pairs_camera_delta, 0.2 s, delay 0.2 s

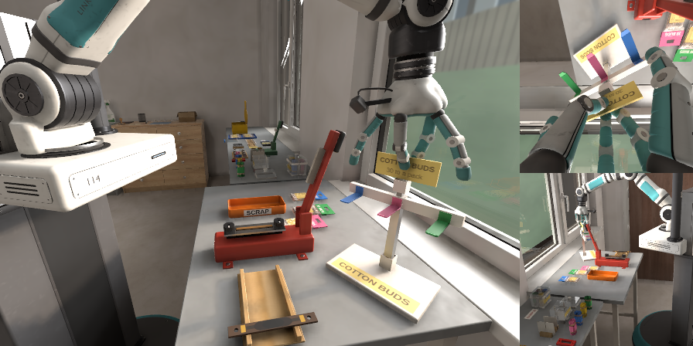R 279 -22 458, 12 94 32, 72 -31 62, 1, tips 0 -7 146, 89 -29 145, 7 8 147, -6 6 149, -89 -29 145. Base. Camera 386, -2 -95 -32

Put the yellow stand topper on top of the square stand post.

position x=+0 y=+8 z=+2 rotation rx=+0.5 ry=+0.2 rz=-0.5 grip=-1 thumb thumb_x=+0 thumb_y=+8 thumb_z=-4 index index_x=+0 index_y=+0 index_z=+0 middle middle_x=-6 middle_y=-7 middle_z=-6 ring ring_x=+7 ring_y=-9 ring_z=-7 little little_x=+0 little_y=+0 little_z=+0 | base forward=+0 left=+0 turn_left=+0.0
